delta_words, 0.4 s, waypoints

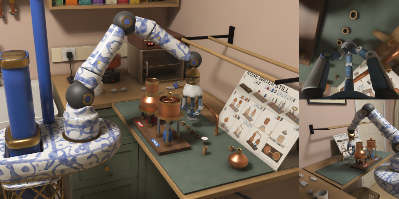R 213 627 1364, 7 100 3, 92 -7 37, 7, tips 0 -11 146, 11 6 146, -10 6 146. Base. Camera 708, 1 38 92, 100 -3 0

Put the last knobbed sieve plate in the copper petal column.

R left 75 up 126 near 2 tipaway 0 close 7t500512493i483491490m516491490 B500500500
